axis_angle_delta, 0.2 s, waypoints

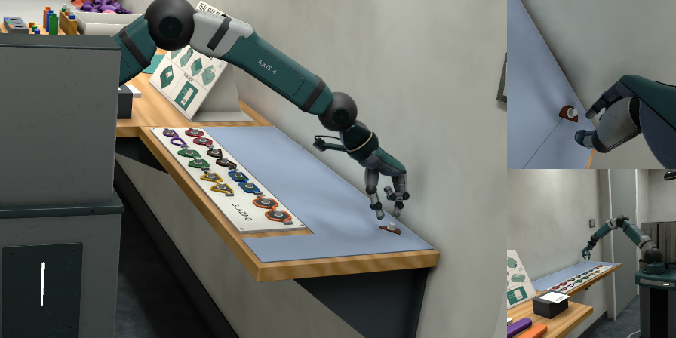R -134 -679 46, -32 -8 -94, 12 -99 4, 12, tips 15 27 124, 15 66 125, 6 43 74. Base. Camera -1481 190 653, 87 -37 -33, -35 -93 11

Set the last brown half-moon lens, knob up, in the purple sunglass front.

position: 0.3 -0.5 -0.1; rotation: -0.01 -0.09 1.00 0.3; gripper: 1.2; thumb: 0.0 0.0 0.0; index: 0.0 0.0 0.0; middle: 0.0 0.0 0.0
base: 0.0 0.0 0.0
